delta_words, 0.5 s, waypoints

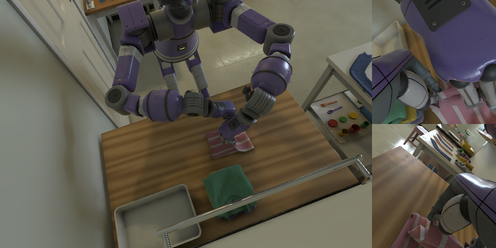R 82 744 446, 15 99 0, 94 -14 32, 0, tips 10 52 118, 18 51 123, 3 58 126, -13 52 122. L 92 745 360, 13 99 4, 93 -14 34, 0, tips 12 -46 122, 21 -56 126, 2 -55 126, -13 -48 122. Base. Camera 872, -10 86 50, 99 11 0

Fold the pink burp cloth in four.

R right 20 up 18 away 5 tipnear 1 tipleft 2t509517491i501487494m501489495r500500500 L right 20 up 20 away 7 tipnear 1 tipleft 2t508475486i499521490m502511494r500500500 B500500500
